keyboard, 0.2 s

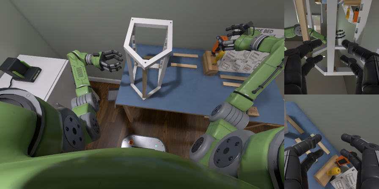R 426 395 526, -30 45 84, 71 -47 51, 38, tips 19 -27 147, 18 27 147, -18 27 146, -18 -26 147. L -130 497 451, 100 0 -9, 9 0 100, 38, tips 19 27 146, 18 -27 147, -18 -27 146, -18 27 146. Base. Camera 726, 0 90 44, 100 0 0

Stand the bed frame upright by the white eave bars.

R> a33 f1 s18 i5 q10 l6 L> d18 s2 e1 x1
